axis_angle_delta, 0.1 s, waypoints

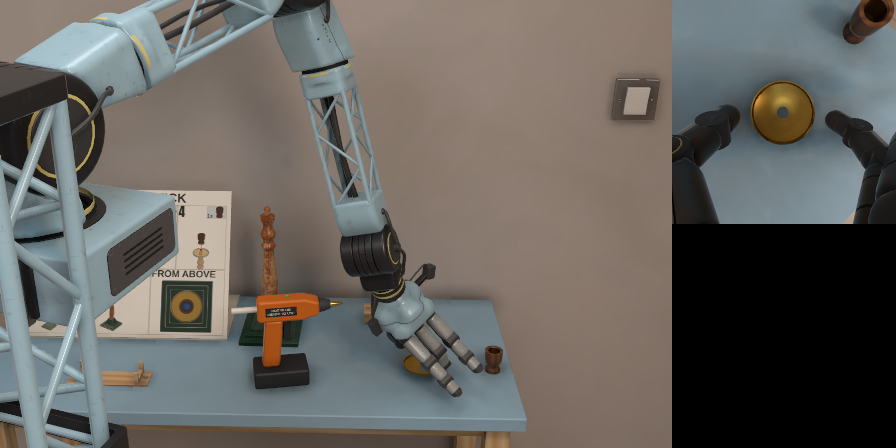R 661 -320 42, 39 -24 -89, -54 -84 -1, 87, tips 0 -57 176, 30 119 162, 0 53 178, -30 125 157. Camera -658 -627 878, 87 31 -39, 34 -94 0

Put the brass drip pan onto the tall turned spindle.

position: 0.5 -0.2 -0.8; rotation: -0.28 0.65 -0.71 0.7; gripper: 8.1; thumb: 0.0 0.1 0.0; index: 0.0 0.4 -0.4; middle: 0.0 -0.3 0.0; ring: 0.0 -0.1 0.1
